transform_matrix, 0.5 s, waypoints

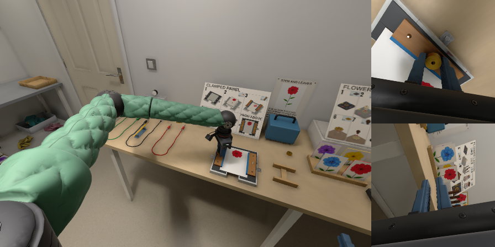R 557 -366 26, 100 6 -1, 1 0 100, 12. L 757 122 52, 0 0 -100, 81 58 0, 27. Base. Head 25 35. Camera 139 36 664, 74 35 -58, 42 -91 0
right matrix: -0.057 0.005 0.998 0.557 0.998 -0.001 0.057 -0.366 0.001 1.000 -0.005 0.026; gripper: 0.012
left matrix: -0.581 0.814 0.004 0.757 0.814 0.581 -0.004 0.122 -0.006 0.001 -1.000 0.052; gripper: 0.027
base: 0.000 0.000 0.000
head: 0.437 0.612

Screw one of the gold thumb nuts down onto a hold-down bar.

right matrix: -0.056 0.008 0.998 0.557 0.998 -0.003 0.056 -0.366 0.003 1.000 -0.007 0.025
left matrix: 0.454 0.891 -0.001 0.756 0.891 -0.454 -0.002 0.122 -0.002 0.000 -1.000 0.052; gripper: 0.015
base: -0.001 0.000 -0.001
head: 0.429 0.613
